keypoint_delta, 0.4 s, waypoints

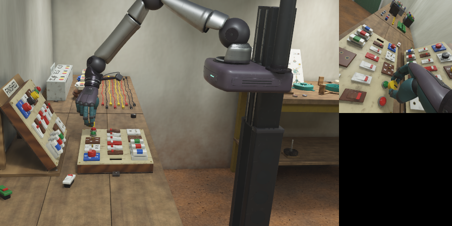R -278 465 1385, 0 100 0, -10 0 -100, 19, tips 15 28 125, 24 63 126, 6 62 125, -10 42 56, -22 41 51. Base. Camera 559, 2 28 96, 100 -6 0

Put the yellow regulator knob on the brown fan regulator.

R515504450491499485511499516t501513497i499493498m500495498r500499500l500500500 B500500500
